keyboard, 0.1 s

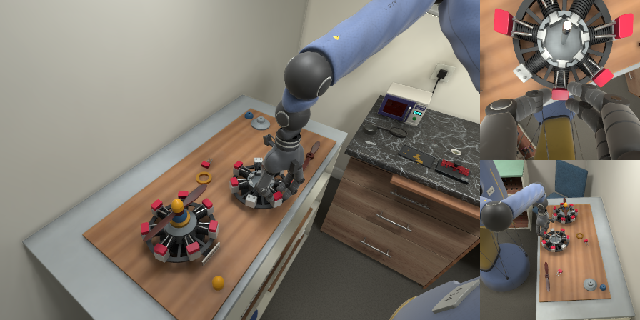R 130 575 509, 1 100 0, 89 0 46, 24, tips 0 -26 176, 15 21 178, -15 21 178. Base. Camera 672, 3 66 75, 100 -4 0

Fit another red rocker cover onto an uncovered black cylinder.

> a2 r4 w1 z12 thumb 0 -6 0 index 0 6 0 middle 0 7 0
